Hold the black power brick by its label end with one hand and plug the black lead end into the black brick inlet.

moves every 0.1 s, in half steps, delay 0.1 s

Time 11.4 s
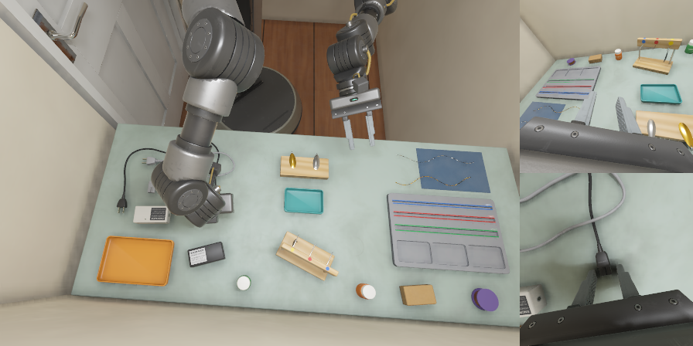C570 R472687292498598520600500507032e487584329 L566651321524548416410543499036e587642435

hold
hold
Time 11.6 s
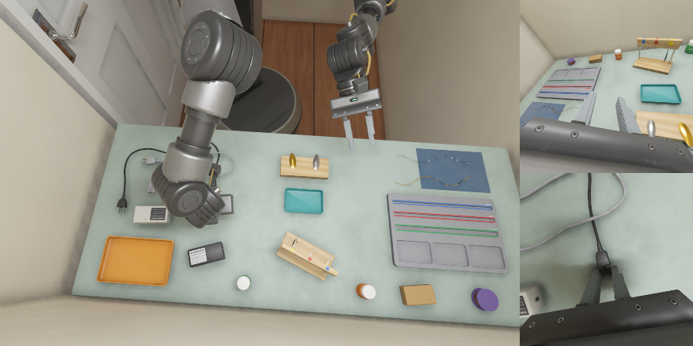C570 R472687292499598520600500507019e487584329 L566651321524548416410543499036e587642435

hold
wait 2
R499470502 L478502510499510496500
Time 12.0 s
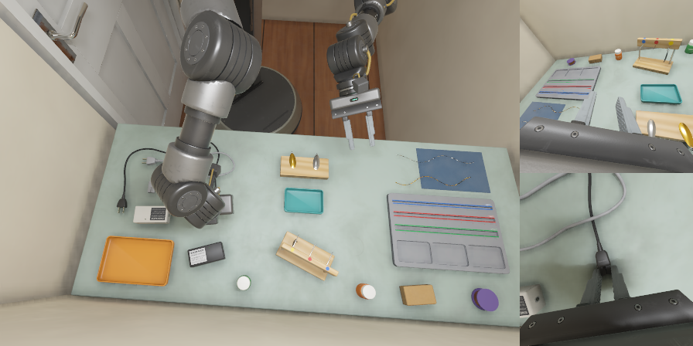C570 R472687292499598520600500507018e486584329 L566651321524548416410543499036e587642435

R501438504500504500500 L455504518497520495500
R510420522504520507500e533440516 L436506527496528493500
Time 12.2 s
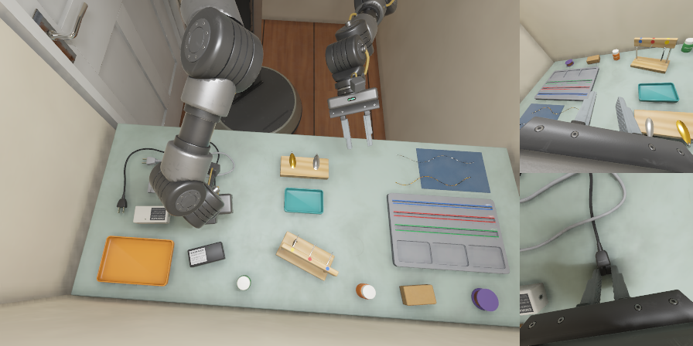C570 R472684291499598520600500506018e487583330 L563651321521548415410544503036e587642435

R518426545508538517500e545440524 L428506531494532492500
R525444557509552526500 L421508533492534491500
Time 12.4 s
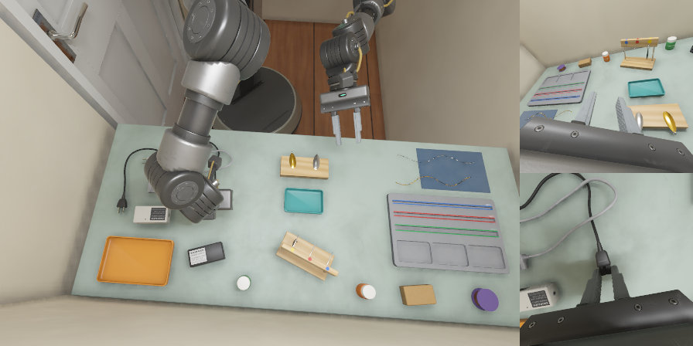C570 R473674296497597522600505493018e493573332 L554652325511545411413548514036e588645438

R526462562510560530500 L420510533492534491500
R527474566509562532500 L418508532492534491500
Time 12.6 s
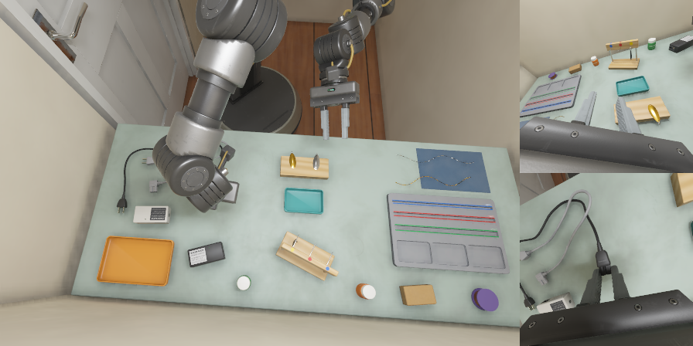C570 R476670300493597525597512479018e495570334 L548652328504543410416550520036e588646439

R527474566509562534500 L418508532490534491500
R527474566506560535500 L417508534488534490500
